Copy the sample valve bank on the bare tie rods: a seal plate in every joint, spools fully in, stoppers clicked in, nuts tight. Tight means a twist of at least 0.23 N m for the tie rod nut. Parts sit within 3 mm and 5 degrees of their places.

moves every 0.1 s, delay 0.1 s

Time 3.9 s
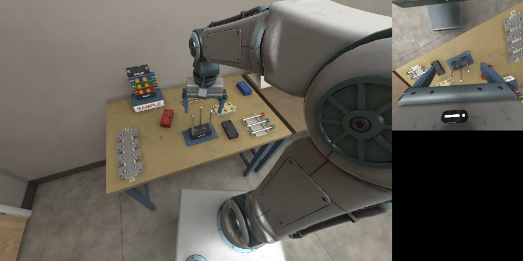C553 R506602349500600500400500503110e536517270

hold
R494504502498502500500
R484511505496506501460
R472519509493510501460
R464524512491514501487
R459527513490516502500
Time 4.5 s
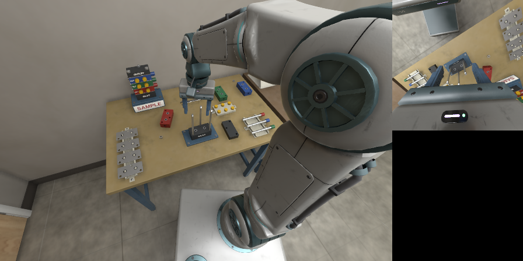C553 R498607352499600493401500513070e533518278

R457528514490516503500
R456528514491516503500
R456528514491516504500
R456528514491516505500
R456528514491516506500
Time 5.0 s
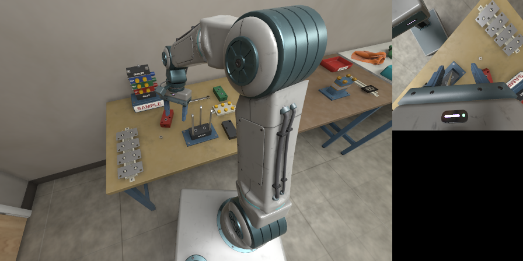C553 R476622359490597477409501541066e523525302

R456528515491516506500
R455527515491516506500
R455527516492516507500
R455527516493516508500
R456527516493516508500
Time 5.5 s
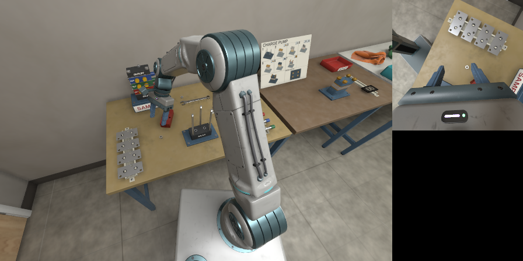C553 R453636366473590467424501565066e513538321

R455527517493517508500
R454527517494517509500
R455526517495516509500
R456525517495516509500
R457525518495516509500
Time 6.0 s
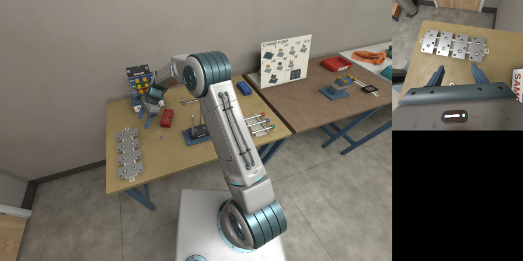C553 R429651374451581468445501584066e505554334

R461523516496515509500
R466520514498513508500
R474514511499510507500
R481510508499507505500
R490505506500504503500
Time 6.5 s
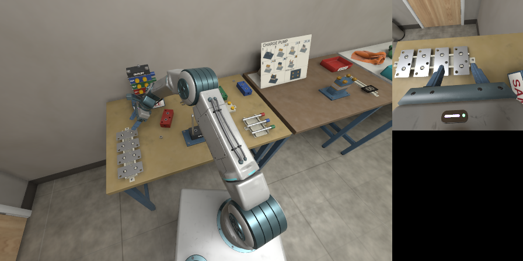C553 R412661381435572475465501594066e500568342

hold
hold
hold
R500500500
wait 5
R500509500
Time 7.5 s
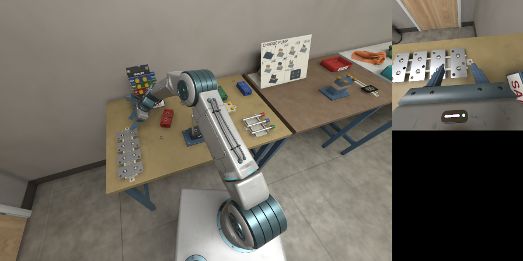C553 R410662382433571477467500594066e500571343

R501518500
R501527501
R501529501
R501528501
R501522501
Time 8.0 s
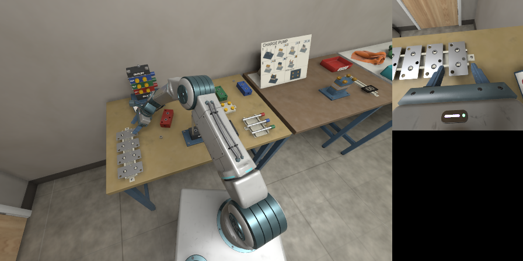C553 R410673382433571477467500594066e499577345

R501515500
R500511500
R500507500
hold
hold
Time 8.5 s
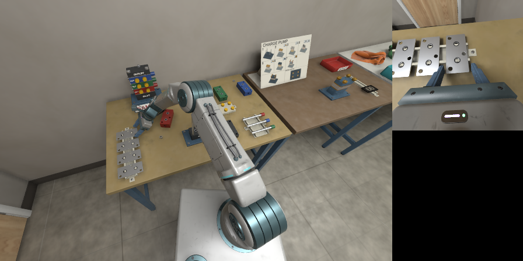C553 R411680382433571477467500594066e498582347

R500499500500500501460
R500499500500500500460
R501500500500500500490
R500499500500500500490
R500500500500500500490
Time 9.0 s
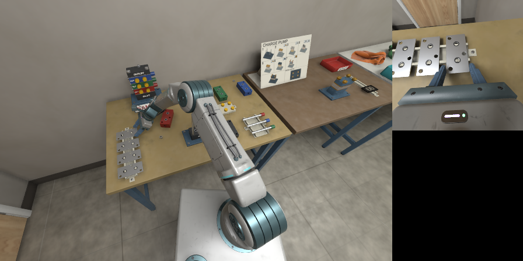C553 R411680382433571477467500594057e498582347

hold
hold
R501487500
R503473500
R512462502
R524461504
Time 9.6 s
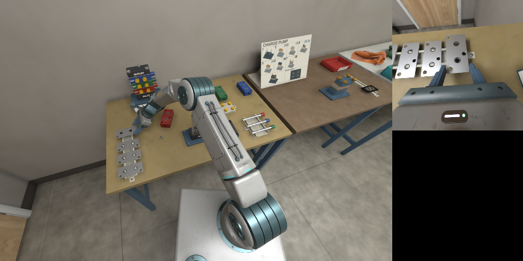C553 R411673382433571477467499594057e499578346

R536462507
R542464507499500501500
R546467508
R547468508
R548469508
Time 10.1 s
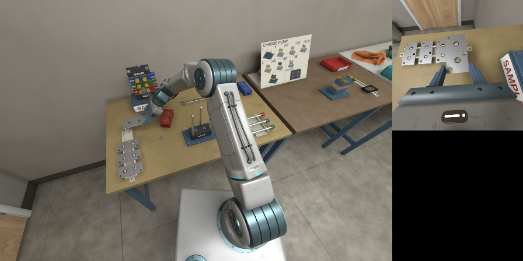C553 R431655386433571477467500595057e512562343

R548470508
R549472509
R549474509
R550476509
R551477509
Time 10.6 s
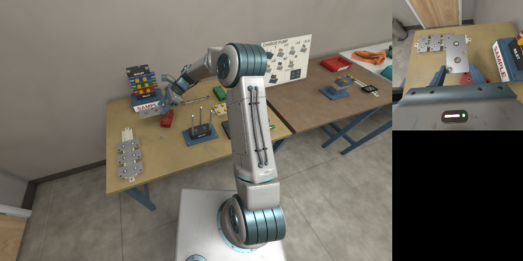C553 R453641390433571477467500594057e526551338

R552478509
R552480509
R553482510500500500500
R553485510
R553487510
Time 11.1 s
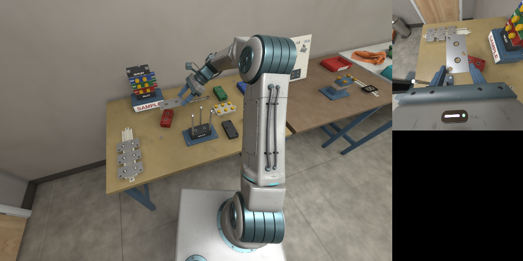C553 R483630395433571477467500594057e538545334

R551489509
R546491508
R539495507
R528497505
R518498503
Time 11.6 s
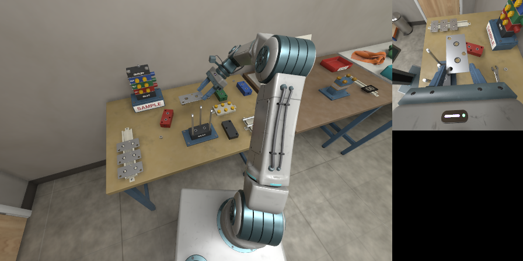C553 R506626400433571477467500594057e547545333

R509498502
hold
R500500500
hold
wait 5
R505501487
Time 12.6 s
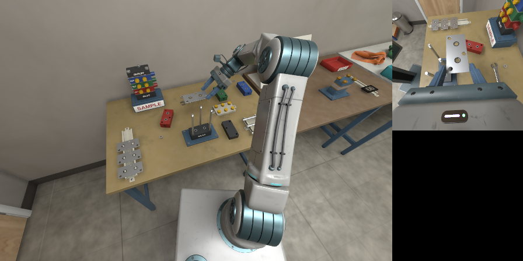C553 R510625400433571477467500594057e549546334

R510503473
R515503462
R515504461
R511506472
R506508485
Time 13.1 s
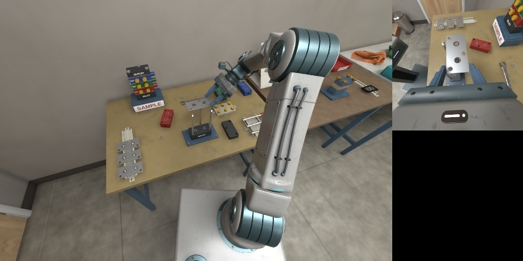C553 R515627387433571477467499595057e551539325

R502510495
R500510499
hold
hold
hold
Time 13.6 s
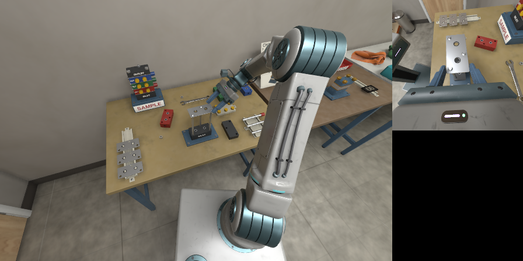C553 R516631383433571477467500594057e552538325

hold
hold
R501513500
R501527500
R500540500
R500544500
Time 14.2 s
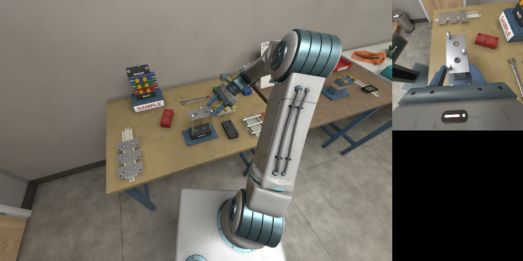C553 R516638383433570477467500594057e553541327

R500547500
R500546500
R500542500
R500536500
R501527500
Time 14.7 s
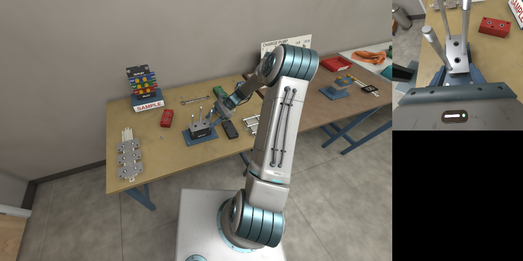C553 R516661383433570477467500594057e555552338

R501518500
R501508500
R500502500
hold
hold
R500500500500500500515
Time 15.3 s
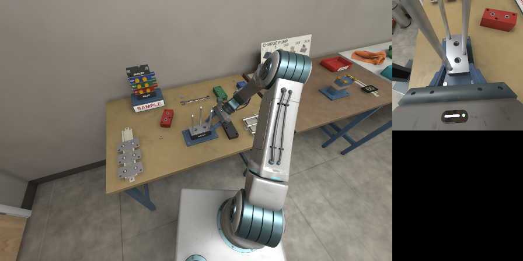C553 R516668383433571477467500594057e556557342

hold
hold
hold
R505494501
R514485504
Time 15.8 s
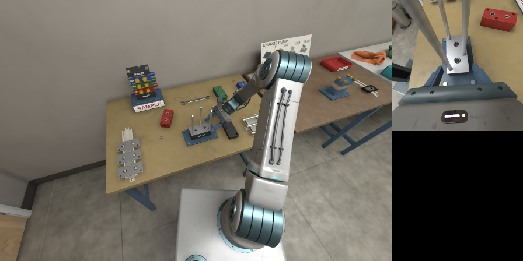C553 R516668383433571477467500594072e556557342

R519480509501495498500
R516482515503485494500
R507489518505476491510
R499495518506470490500
R493498516507468490500
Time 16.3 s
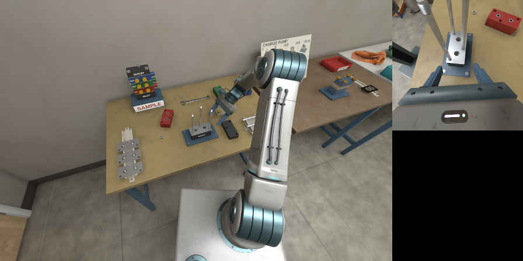C553 R523660390446577466446499584082e554557342

R489498514508467491500
R486497513509467493500
R485497511509467495500
R483497510508466496500
R482496509508466497500
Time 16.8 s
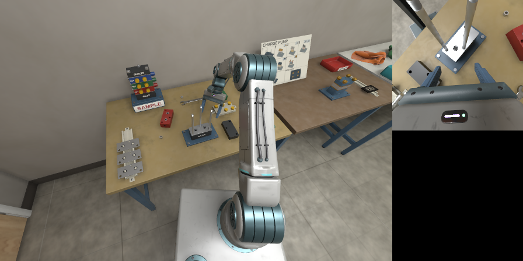C553 R517659397481588457408499539082e539561347

R481495508508466498500
R481495506507467499500
R480495505506466500500
R479496504505466501500
R479495503504466501500
